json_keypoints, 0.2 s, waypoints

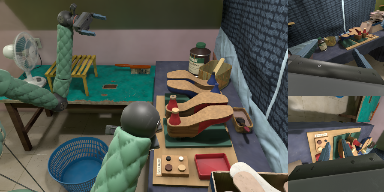R 705 -283 183, 21 57 -80, -8 82 56, 35. L 643 458 300, 78 -62 -7, -59 -69 -41, 110. Base. Camera 574 -813 699, 19 81 -56, 97 -25 -3
{"right": {"points": [679.6, -350.5, 278.2, 707.6, -305.3, 167.1, 703.0, -259.8, 198.2]}, "left": {"points": [549.5, 533.1, 309.1, 604.2, 413.2, 273.5, 681.4, 503.0, 327.2]}, "base": [0.0, 0.0, 0.000]}

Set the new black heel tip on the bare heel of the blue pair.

{"right": {"points": [686.9, -338.6, 268.9, 722.9, -300.4, 158.2, 713.3, -257.6, 180.8]}, "left": {"points": [549.1, 532.5, 309.5, 603.8, 412.6, 274.0, 680.9, 502.4, 327.8]}, "base": [-0.6, 0.3, 0.000]}
